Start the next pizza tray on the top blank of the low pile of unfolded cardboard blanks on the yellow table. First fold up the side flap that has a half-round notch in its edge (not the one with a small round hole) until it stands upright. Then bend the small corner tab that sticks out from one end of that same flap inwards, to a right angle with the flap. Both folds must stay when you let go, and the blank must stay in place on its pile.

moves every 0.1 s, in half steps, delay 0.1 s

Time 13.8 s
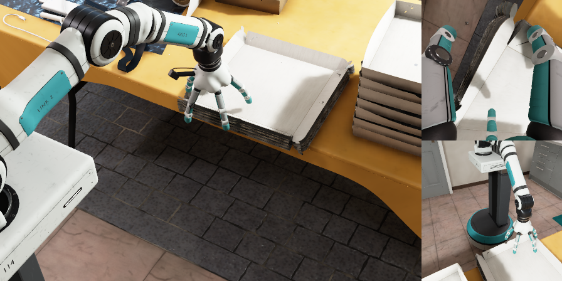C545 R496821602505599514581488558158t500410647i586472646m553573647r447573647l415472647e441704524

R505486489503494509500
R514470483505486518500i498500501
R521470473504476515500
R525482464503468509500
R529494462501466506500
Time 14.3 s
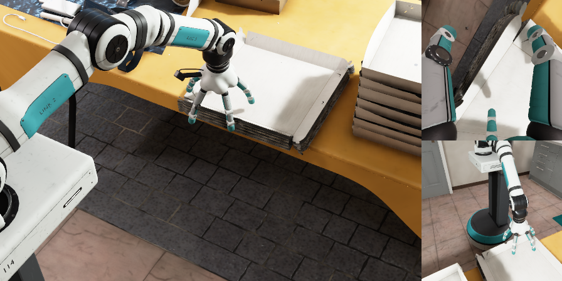C545 R499818599495599516575493566158t500410647i586472647m553573647r447573647l415472647e445703521

R532506461499466504500
R527518468500472500500
R523522474499480497500
R512522486
R502516497500498500500
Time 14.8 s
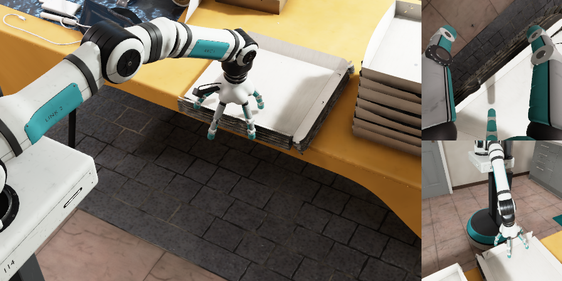C545 R507820590489598514553494584158t500410647i585472647m553573647r447573647l415472647e451709517

R498508499
hold
R497502498
hold
R496502499501502503500
R495502504501508503500
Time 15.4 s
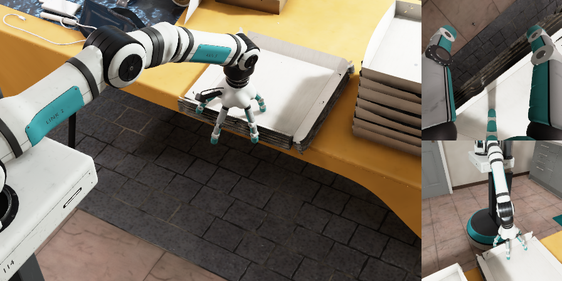C545 R507823590489598514552494585158t500410647i585472647m553573647r447574646l415472647e451711517

R493502507499512502500
R492502509498516503500r500498501
R492502509499520504500
R490500510499522504500i501502500
R491498513500524507500
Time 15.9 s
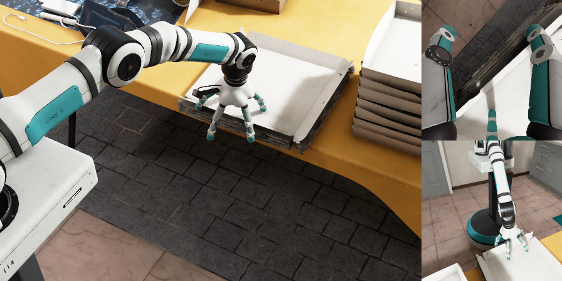C545 R506823592490598516562494578158t500410647i585470647m553573647r447575646l415472647e450711518

R493498517500528507500i502504500r500495502
R493498517498530506500i502504500r501494502
R494500515499528504500i502504500r500494502
R495502514501524503500i502504499r500493502
R496502509501516503500
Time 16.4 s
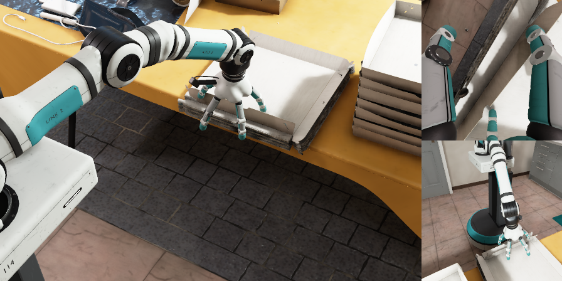C545 R506822597491598518578496562158t500410647i584471648m553573647r448575646l415472647e449712519

R496502502r500493502
R497502491499492504500i503504499r500492502
R498500479499480504500i503504499
R498496474499476502500
R496494478498478499500i500499500
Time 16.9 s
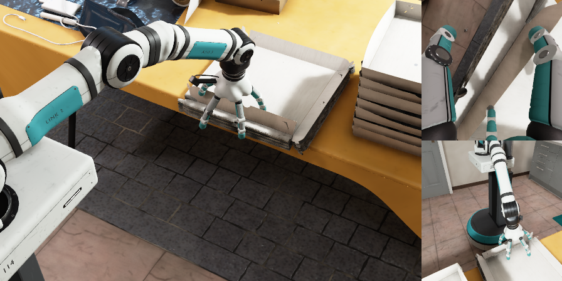C545 R506822597490598518577496564158t500410647i587475646m553573647r447573646l415472647e450713519

R496494485498488499500i499498501
R497496493498496499500i498497501
Rr500502500
Rr500505499
hold
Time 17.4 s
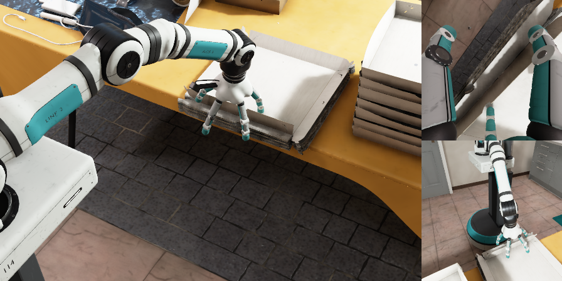C545 R506821594490598516569495572158t500410647i586472647m553573647r447568648l415472647e450710518

Rr500503499
hold
R496496499
hold
hold
hold
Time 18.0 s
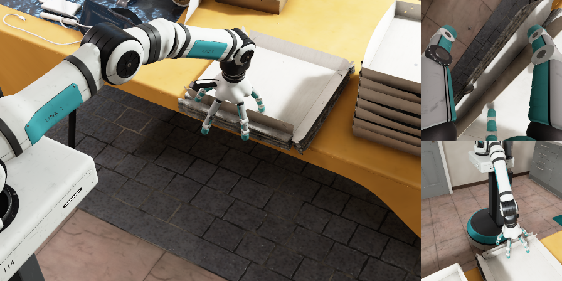C545 R505821594490598516569496572158t500410647i586472647m553573647r447573647l415472647e450710518

R480498508499498497500
R460498519499498494500
R454500524501502496500
R462502520500506500500
R477506516501512503500
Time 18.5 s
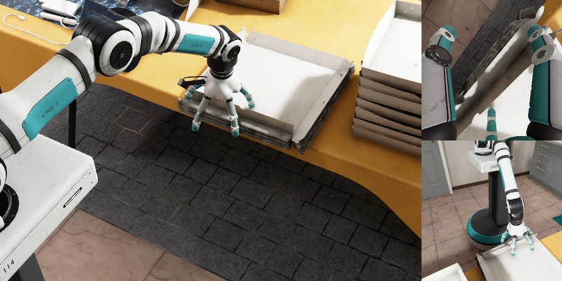C545 R498821598492598516570494571158t500410647i586472647m553573647r447573647l415472647e446707521

R494508513502518504500
R502504511501522503500
R506502509501522503500
R512502504502518501500
R518502498500514500500
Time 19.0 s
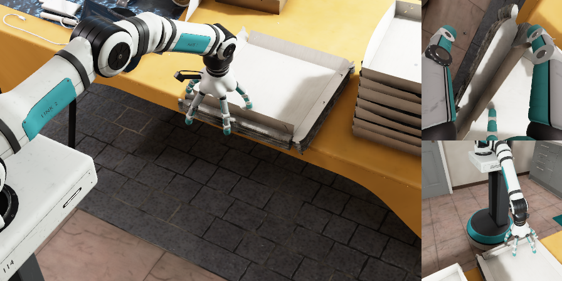C545 R497822602494598518581495558158t500410647i586471647m553573647r448574647l415472647e445709522

R520502492499510502500
R520502489501508503500i499501500r498499500
R515502489
R506500492i499502501r498498500
R489498502497500498500
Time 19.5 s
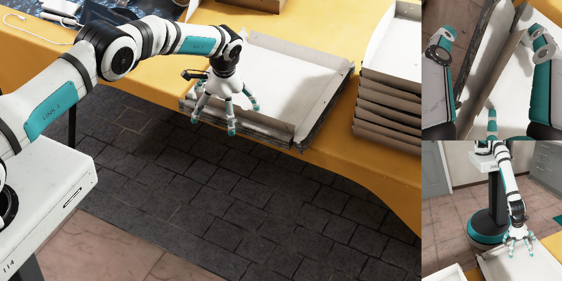C545 R502822601495598519585494552158t500410647i586472646m553573647r448574647l415472647e446711521

R476494510496502492500i498502501r498498500
R482492509
Ri500499500
R499498497500500500500r501501500
hold
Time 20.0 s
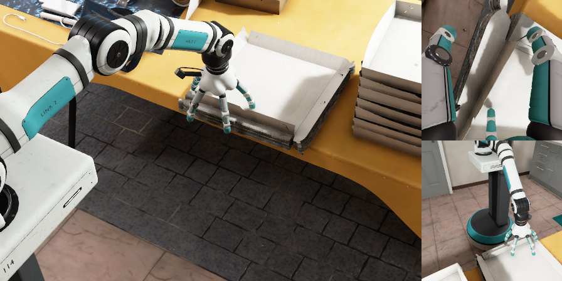C545 R499822603499599516585492552158t500410647i585473647m553573647r446572646l415472647e444708523

R497492498
R492470502499498497500
R481446504499496494500
R469424496497490493500
R460410487496486495500
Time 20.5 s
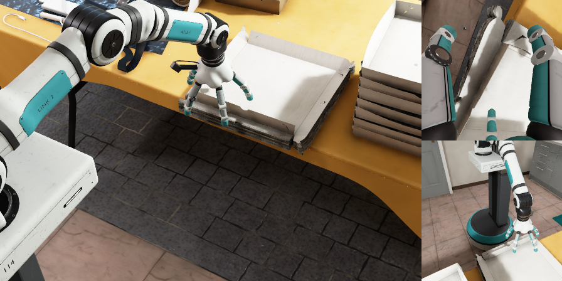C545 R496814603501599516584490554158t500410647i586472647m553573647r447573646l415472647e442702523

R454412475498486496500
R451426466498488499500
R463448469498492499500
R478468480
R488486489
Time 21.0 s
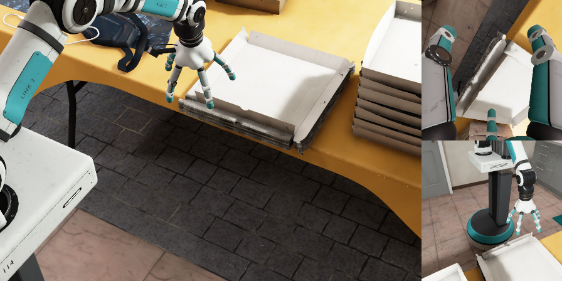C545 R485795597503599515577488562158t500410647i586472647m553573647r447573646l415472647e433678517

R496496495
hold
hold
R499498497500498500500
hold
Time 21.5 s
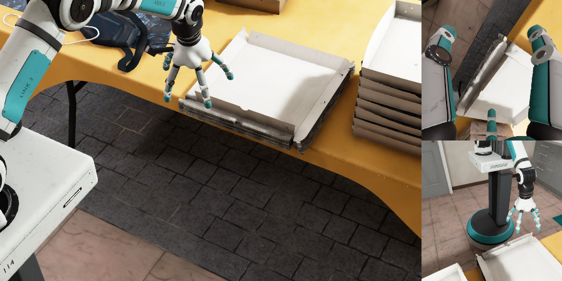C545 R484794596503599515577489563158t500410647i586472647m553573647r447573646l415472647e433676516

hold
hold
hold
hold
hold
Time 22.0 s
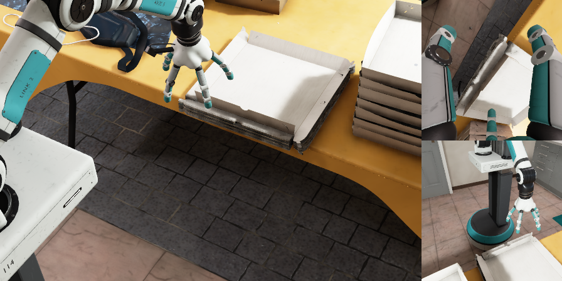C545 R484794596503599514577489563158t500410647i586472647m553573647r447573646l415472647e433676516

hold
hold
hold
hold
hold
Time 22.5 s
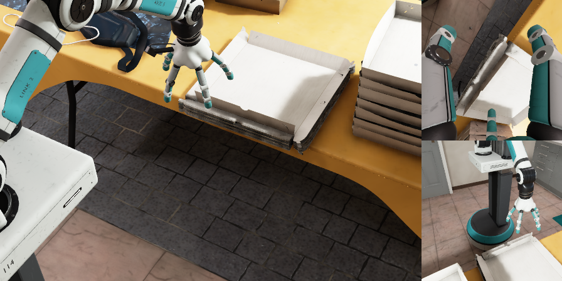C545 R484794596503599514577489563158t500410647i586472647m553573647r447573646l415472647e433676516

done
